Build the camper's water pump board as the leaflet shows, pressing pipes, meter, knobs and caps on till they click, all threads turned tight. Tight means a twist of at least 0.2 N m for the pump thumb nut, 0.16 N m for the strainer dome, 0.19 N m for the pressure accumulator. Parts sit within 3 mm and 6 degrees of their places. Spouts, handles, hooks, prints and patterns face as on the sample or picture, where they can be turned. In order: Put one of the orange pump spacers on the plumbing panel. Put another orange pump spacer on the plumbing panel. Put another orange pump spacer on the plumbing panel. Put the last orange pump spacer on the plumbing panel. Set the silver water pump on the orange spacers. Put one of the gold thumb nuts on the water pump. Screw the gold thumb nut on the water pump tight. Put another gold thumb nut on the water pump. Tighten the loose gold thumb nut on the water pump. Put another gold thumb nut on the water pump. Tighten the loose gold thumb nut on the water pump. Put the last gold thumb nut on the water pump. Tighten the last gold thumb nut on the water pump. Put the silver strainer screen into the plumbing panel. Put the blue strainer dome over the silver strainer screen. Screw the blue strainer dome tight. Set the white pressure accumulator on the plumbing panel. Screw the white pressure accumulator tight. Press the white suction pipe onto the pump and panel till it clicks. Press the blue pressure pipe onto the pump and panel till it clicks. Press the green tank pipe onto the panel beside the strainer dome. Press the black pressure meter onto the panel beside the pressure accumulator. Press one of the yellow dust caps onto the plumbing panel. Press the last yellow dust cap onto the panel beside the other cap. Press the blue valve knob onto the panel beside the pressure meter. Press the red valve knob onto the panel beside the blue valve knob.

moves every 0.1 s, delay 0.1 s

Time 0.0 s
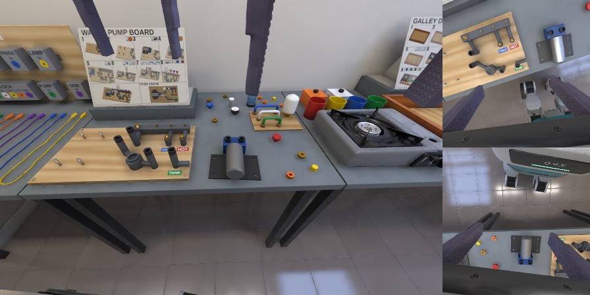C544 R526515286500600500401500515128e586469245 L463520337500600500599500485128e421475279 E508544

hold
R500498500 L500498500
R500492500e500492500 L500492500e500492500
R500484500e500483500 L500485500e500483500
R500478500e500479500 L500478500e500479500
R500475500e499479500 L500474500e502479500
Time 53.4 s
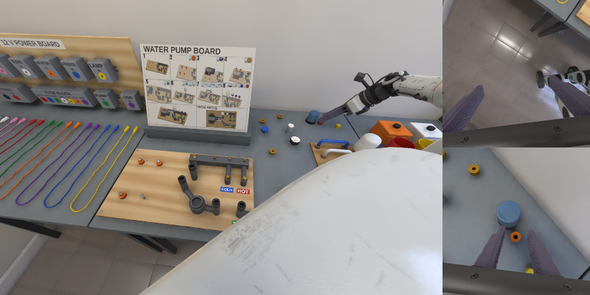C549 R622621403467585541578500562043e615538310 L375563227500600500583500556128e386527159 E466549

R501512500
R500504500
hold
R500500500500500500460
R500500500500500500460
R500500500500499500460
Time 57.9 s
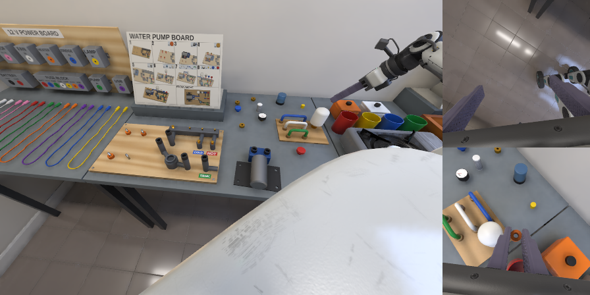C549 R622594403467585541578500563021e619537305 L375563227500600500583500556128e386527159 E466549

R488482497
R474484492500499500500
R458492488500498500500
R446496486500498500500
R439497484500498501500
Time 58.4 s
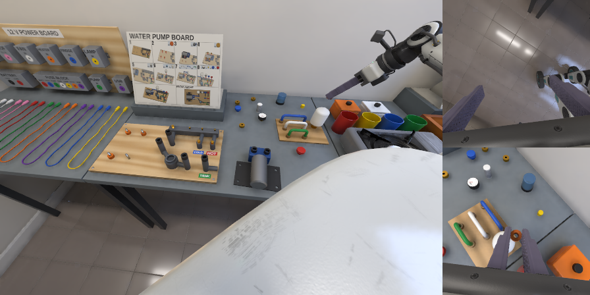C549 R611588400467585541577499564021e623537298 L375563227500600500583500556128e386527159 E466549

R437498483499497501500e503505491
R436499482499497501500
R436499483500497501500
R437500483500497501500
R437501483499497501500
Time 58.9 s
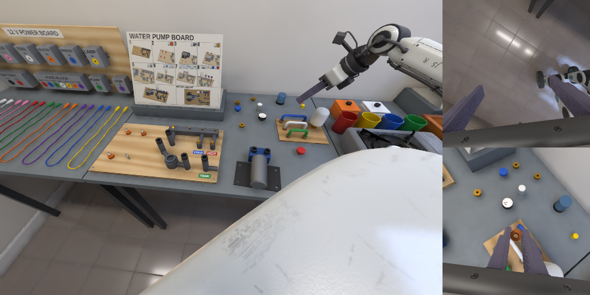C549 R576587391465585540575499567021e625538294 L375563227500600500583500556128e386527159 E466549

R437501483499497500500
R437501483500497500500
R437501483
R437501483500498501500
R437502484500497501500
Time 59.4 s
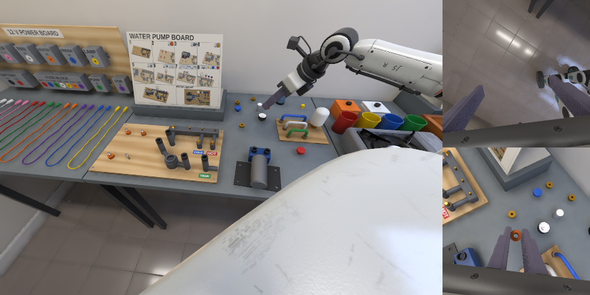C549 R541588381464585538571499570021e620536304 L375563227500600500583500556128e386527159 E466549

R438503484
R438503483500498500500e467494535 Le500500501
R438503483500497500500e462492535
R438503484e459492533
R438505483500498501500
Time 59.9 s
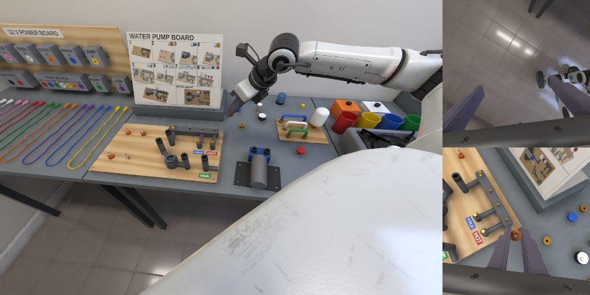C549 R506589372462585536568499573021e603533323 L375563227500600500583500556128e386527159 E466549

R437504483500497501500
R438505483
R438505483500498501500
R438506483500497501500e442497514
R437506484500497500500
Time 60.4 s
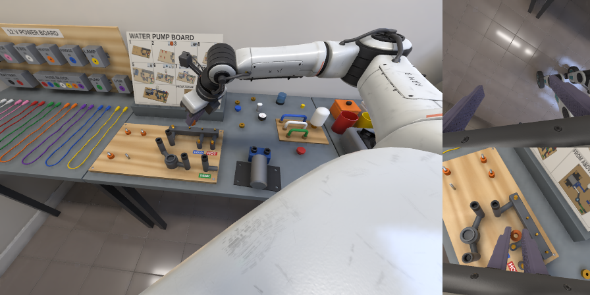C549 R471592362460585534565500576021e573531338 L375563227500600500583500556128e386527159 E466549

R438506484500498500500
R438508483500498501500
R439513484501497501500
R441519484501497501500
R444525485
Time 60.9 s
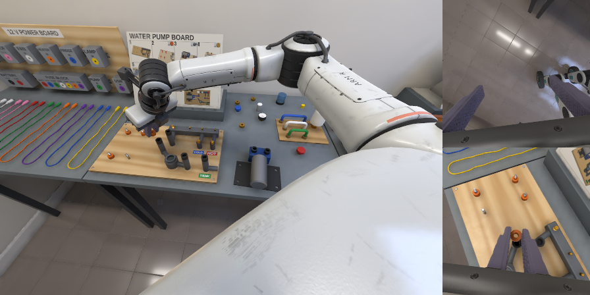C549 R436597353459585532561500579021e538533339 L375563227500600500583500556128e386527159 E466549

R448528487500498501500
R459525490
R472518493
R487509497501499501500
hold
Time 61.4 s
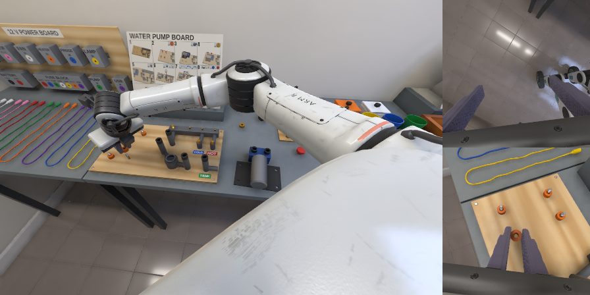C549 R411610346458585531559500580021e514542329 L376563227500600500583500556128e386527159 E466549

R501500502
hold
R500502501e500497500
R500507501
R500513501
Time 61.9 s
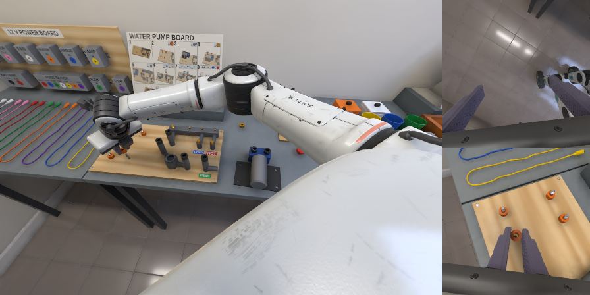C549 R410611346457585531559500581021e513542329 L375563227500600500583500556128e386527159 E466549

R500517501
R500518500
R500518500
R500515500
R501508500
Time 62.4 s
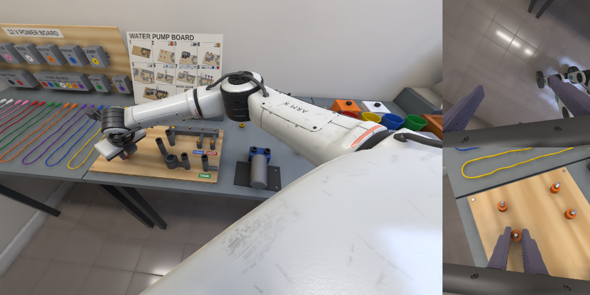C549 R410619346457585531559500581021e513546328 L375563227500600500583500556128e386527159 E466549

hold
hold
R500500501
hold
R500500501500500499511
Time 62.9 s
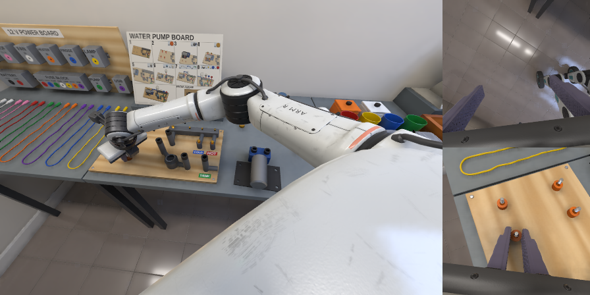C549 R410621346457585531559500581021e513547327 L375563227500600500583500556128e386527159 E466549

hold
hold
R500500500
R501494499
R504483499500498500500
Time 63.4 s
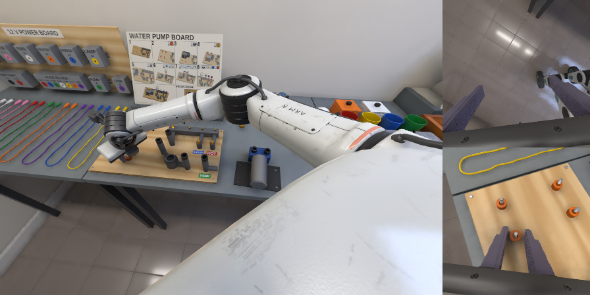C549 R410621346458585531559500581032e512547327 L375563227500600500583500556128e386527159 E466549

R514471498499493499540
R528463496497486497540
R539459495497481495527
R545460494497479494500
R551468492497476493500
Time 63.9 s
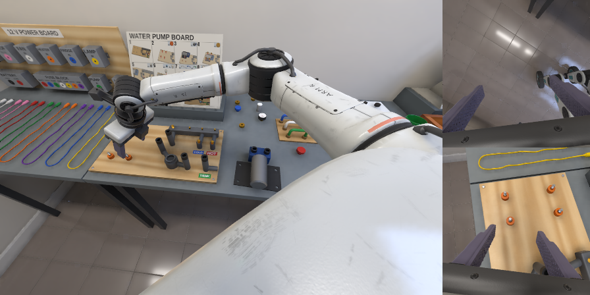C549 R424603345456588519539500592080e526538335 L375563227500600500583500556128e386527159 E466549

R558481491498473492500
R562491492499471492500
R564495492499470491500
R565498492500469490500
R565500492501469491500
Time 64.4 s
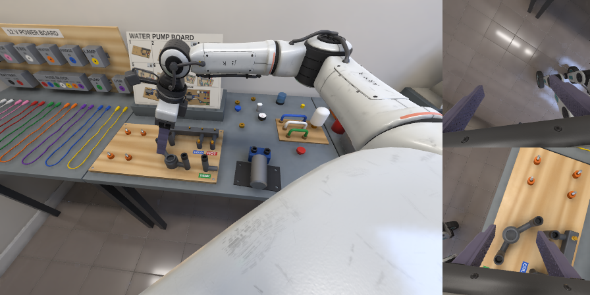C549 R457595341466594497487499599080e553533340 L375563227500600500583500556128e386527159 E466549

R566502493501470491500e541496495
R566503494502470491500
R566506495504470492500
R565509496505470493500
R565513496505471493500
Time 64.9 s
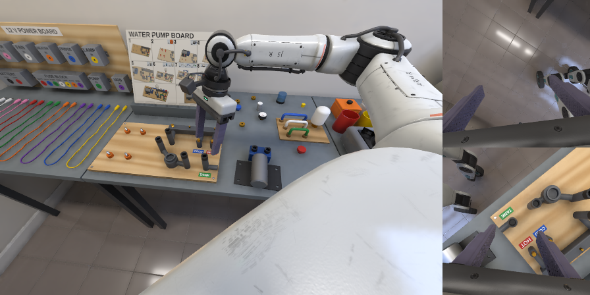C549 R493595337484598489435498576080e576531337 L375561227500600500583500556128e386526159 E466549

R564515496505471493500e539502483
R563516497506471494500e542501478
R562516497507471495500
R553515497506475496500
R539511499504482498500
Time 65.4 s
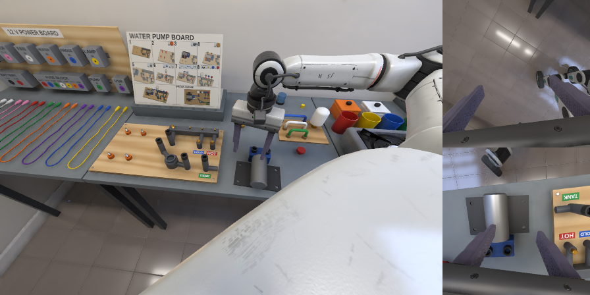C549 R527604336498600497405499531080e600534325 L375563227500600500583500556128e386527159 E466549

R523506500503489499500
R509502500
R502501499
hold
R500500500
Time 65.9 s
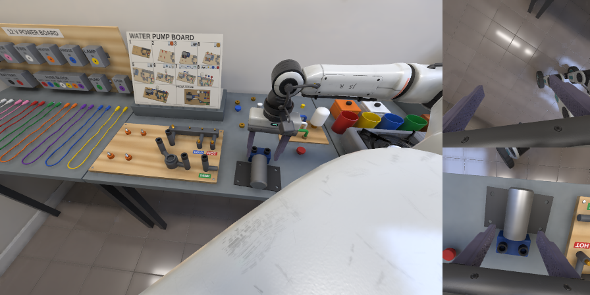C549 R536607335500600500402500518080e609535317 L375563227500600500583500556128e386527159 E466549

hold
hold
R499500501
R499500502
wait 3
R500507497
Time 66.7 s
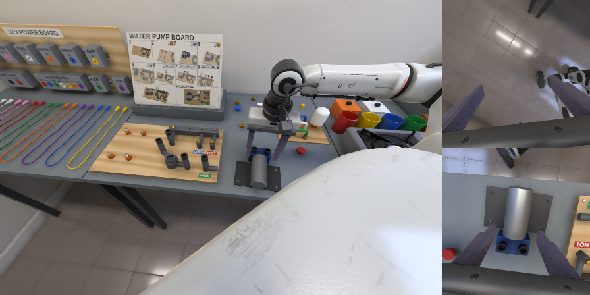C549 R536607336500600500402500518080e609535318 L375563227500600500583500556128e386527159 E466549

R500515496
R501519497
R500521499
R500521500
R500521500
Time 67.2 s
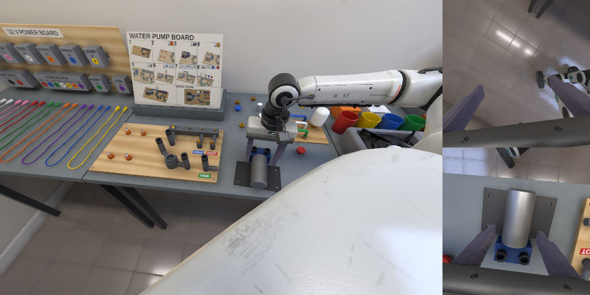C549 R536615335500600500402500518080e608537318 L375563227500600500583500556128e386527159 E466549

R500520500
R500517500
R500510500
hold
hold
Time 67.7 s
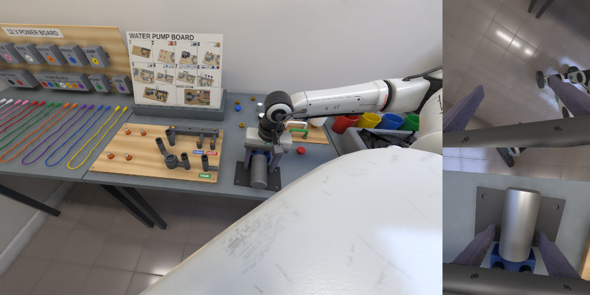C549 R536624334500600500402500518080e607538319 L375563227500600500583500556128e386527159 E466549

R500499500500500500460
R500499500500500500460
R500500500500500500460
hold
R500500500500500500460
R500500500500500500460
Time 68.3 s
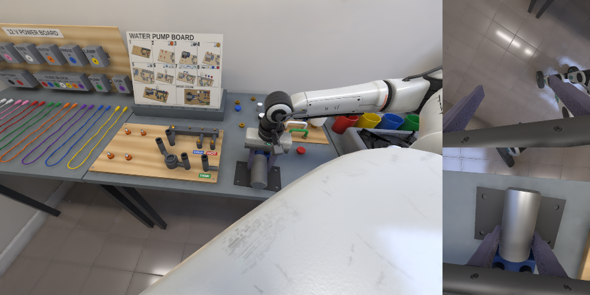C549 R536624334500600500402500518055e607538319 L375563227500600500583500556128e386527159 E466549

R500500500500500500490
R500500500500500500490
R500500500500500500490
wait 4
R500485501
R500469501
R498454500
R499445499
R499449500
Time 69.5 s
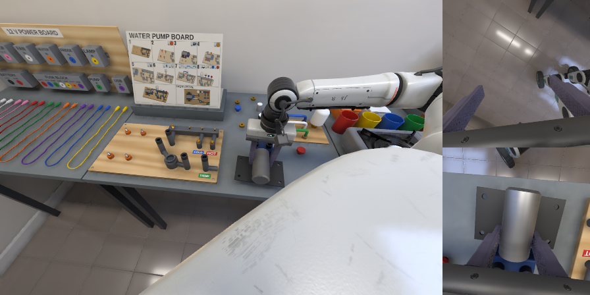C549 R536613334500600500402500518055e608537318 L375563227500600500583500556128e386527159 E466549

R499461500
R500479500
R500492500
hold
hold
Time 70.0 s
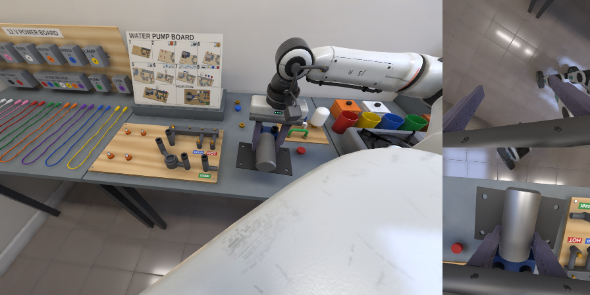C549 R536597334500600500402500518055e609534317 L375563227500600500583500556128e386527159 E466549

B504500502
B514500506
B527500513
B540501520
B551501524
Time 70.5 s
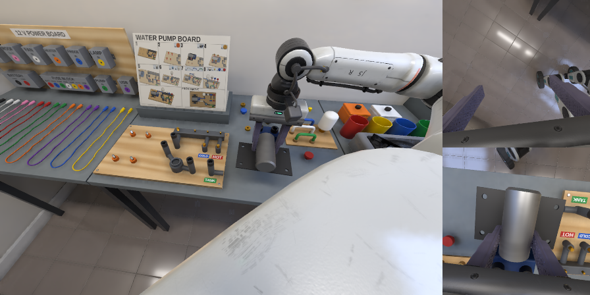C549 R536597335500600501402500518055e611534315 L375563227500600500583500556128e386527158 E466549

B557501527
B559502529
R499497500499500500500 L500500499 B557502528
B551501525
B543501521
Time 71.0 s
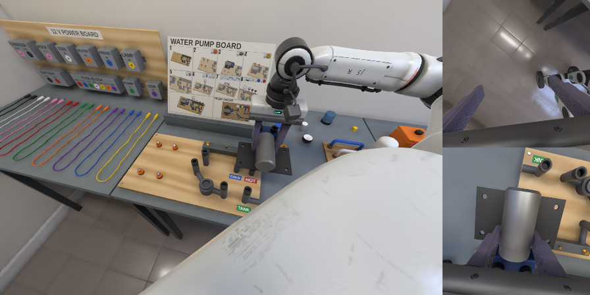C549 R536597335500600500402500518055e611534314 L376563226500600500583500556128e387527157 E466549

B532501515
R501497498 B518500509
hold
L502499498
hold
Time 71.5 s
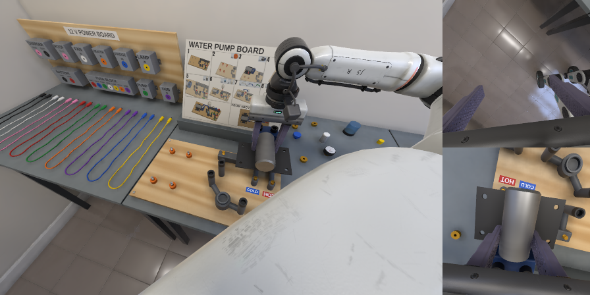C549 R536597335500600499402500518055e608534318 L376563226500600500583500556128e386527159 E466549

hold
hold
hold
hold
R496488499500503500500
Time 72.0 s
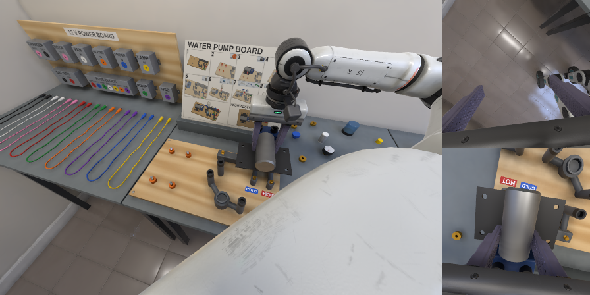C549 R536597335500600500402500518055e608534318 L376563227500600500583500556128e386527159 E466549

R489480499500507500500
R474482500500515500500
R461490499499524500500
R451495499500531500500
R447498499500534501500
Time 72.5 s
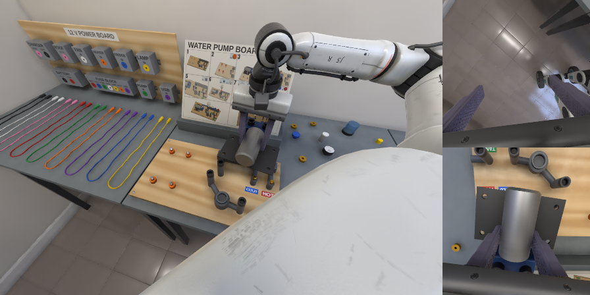C549 R522591334501600499411501546055e599533326 L376563227500600500583500556128e386527159 E466549

R445499498500535501500e448496524
R445501498500536501500e448493519
R444502499500536501500
R444503499500535501500
R445506499500535501500
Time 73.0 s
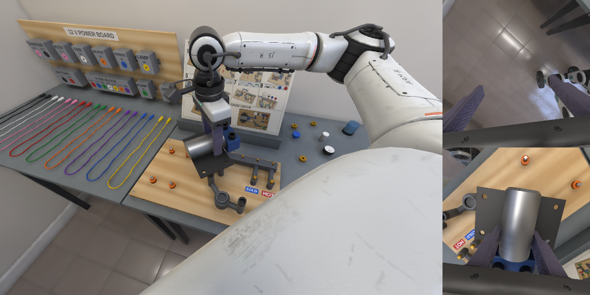C549 R492593334501600499461501592055e569530339 L376562227500600500583500556128e386527159 E466549

R446509499501535501500
R450519499501532502500
R457529499500528502500
R470529500500520501500
R481521501501512501500
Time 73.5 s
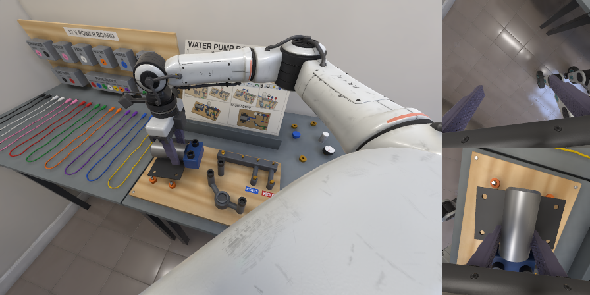C549 R465605333501600499520501598055e541534339 L376563227500600500583500556128e386527159 E466549

R492510501
hold
R500497501500500501500
hold
R500497500
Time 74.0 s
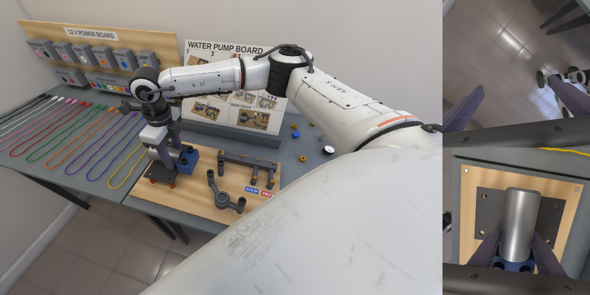C549 R461610333500600500527500596055e536537338 L376563227500600500583500556128e386527159 E466549

R501497500501500501500
hold
R500499499
R499504499500500501500
R499508499
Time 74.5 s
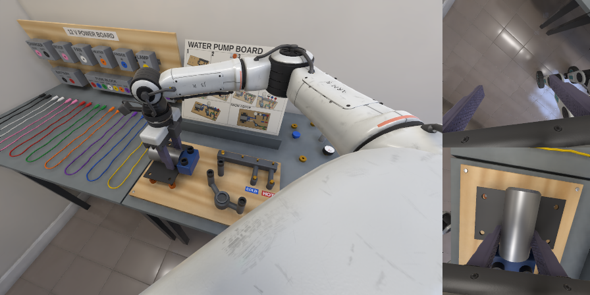C549 R462610333500600500527500596055e537538338 L376563227500600500583500556128e386527159 E466549

R500510500
R500509500501500501500
R500508499
R500505499
hold
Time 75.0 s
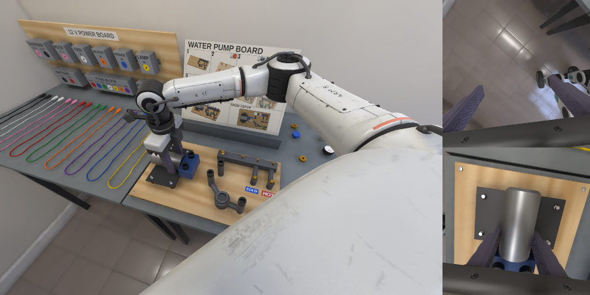C549 R461617333499600500527500596055e537541338 L376563227500600500583500556128e386527159 E466549

hold
R500500500500500500512
hold
hold
hold
hold
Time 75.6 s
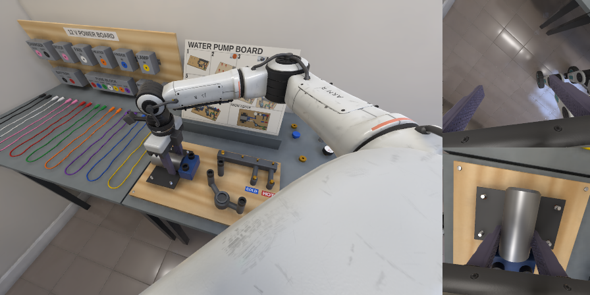C549 R461617333499600501527500596055e536541338 L376563227500600500583500556128e386527159 E466549

hold
R500499500
R500488500
R501475500500501500500
R505465499500503500500
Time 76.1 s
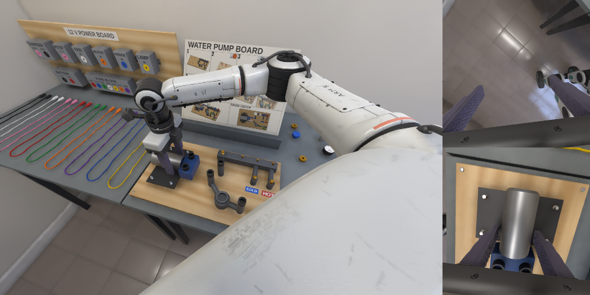C549 R461613333499600501527500596067e536540338 L376563227500600500583500556128e386527159 E466549

R512461497500507500480
R527469495500517500500
R542480493499527500500
R552486492499533500500e548490502
R556488492499536499500
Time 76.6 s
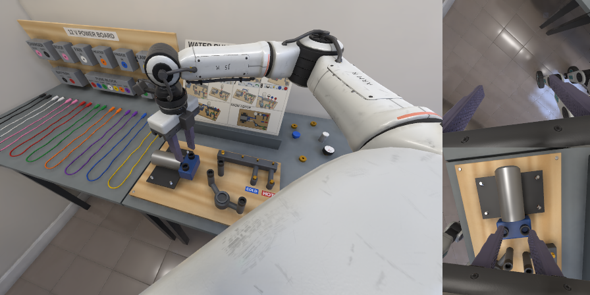C549 R476597331498600501556500583047e548532340 L376562227500600500583500556128e386527159 E466549

R557489493499537499500
R558489494499537499500
R558490495499537499500
R557490497499537499500
R558491500499537499500e556499474
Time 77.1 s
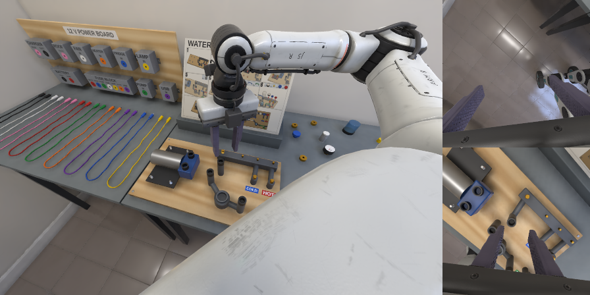C549 R507590327499600501596501526047e579529336 L376561227500600500583500556128e386526159 E466549

R558492502499537499500
R558493504499537499500
R557493507499537499500
R557492511500536499500
R557493514500536499500
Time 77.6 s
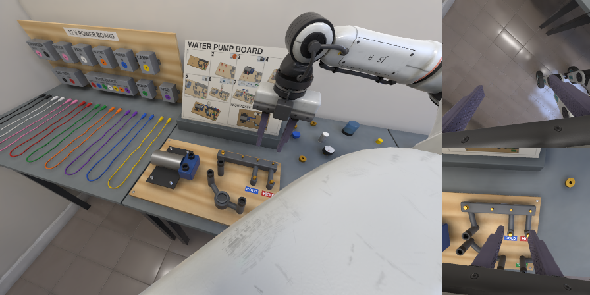C549 R539586330499600501590501457047e610532317 L376563227500600500583500556128e386527159 E466549

R556494520499537499500
R556495526499537499500
R553495533500535499500
R550495540500532499500e505504488
R544496547500529499500e499501503
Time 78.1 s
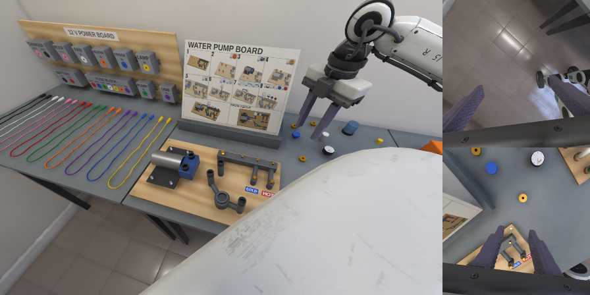C549 R569583344499600500542500409047e624536297 L376563227500600500583500556128e386527159 E466549

R537497553500525499500e492497515
R528498558501519499500
R521498561501515499500
R515498563501511499500
R509500562501507499500
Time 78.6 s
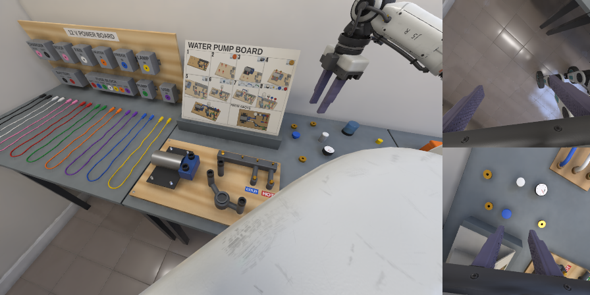C549 R586582374499600499504499400047e618535306 L376563227500600500583500556128e386527159 E466549

R504507552
R501515539502501498500
R500530522
R499546509
R500557503501500500500
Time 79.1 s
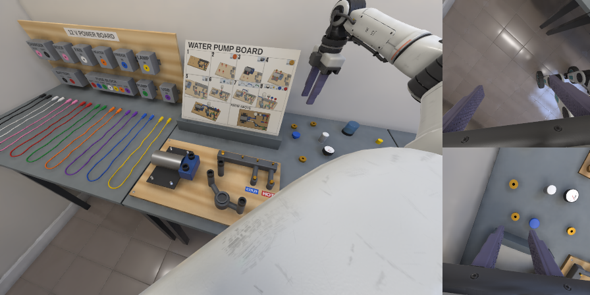C549 R588591394500600500498500400047e605533322 L376563227500600500583500556128e386527159 E466549

R500559502
R500548501
R499532501
R500516500
hold
